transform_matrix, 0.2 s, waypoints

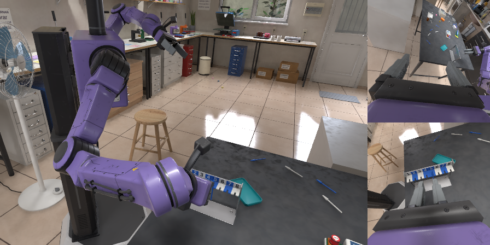R 232 -618 130, 61 52 -60, 65 -76 0, 22. L 381 -11 333, 42 -76 -50, -76 -59 27, 94. Camera 24 -1002 513, 34 83 -44, 94 -35 5
right matrix: 0.451 0.654 0.608 0.232 0.392 -0.757 0.523 -0.618 0.802 0.002 -0.598 0.130; gripper: 0.022
left matrix: 0.500 -0.760 0.416 0.381 -0.265 -0.591 -0.762 -0.011 0.825 0.270 -0.497 0.333; gripper: 0.094

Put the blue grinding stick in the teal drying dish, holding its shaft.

right matrix: 0.531 0.638 0.558 0.241 0.441 -0.770 0.460 -0.624 0.723 0.002 -0.691 0.092
left matrix: 0.500 -0.759 0.416 0.381 -0.265 -0.592 -0.761 -0.011 0.824 0.271 -0.497 0.333
